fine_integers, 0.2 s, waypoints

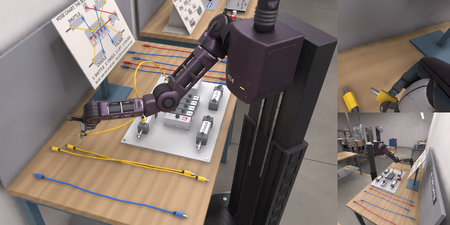R 591 -334 918, 34 0 -94, -30 -95 -10, 2, tips 15 30 104, 13 51 105, 5 38 52, -9 36 47, -18 35 43. Base. Camera 725 696 1839, -35 -69 -64, -89 46 -1
59061,-33354,91763,-30057,4858,-5297,200,1458,3013,10449,1294,5114,10537,540,3832,5189,-851,3634,4698,-1832,3536,4272,0,0,0

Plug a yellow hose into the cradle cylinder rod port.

59076,-33423,94559,-30061,4859,-5291,29,1649,4578,9827,1543,3614,9965,536,3838,5188,-865,3655,4686,-1775,3461,4250,0,2,3
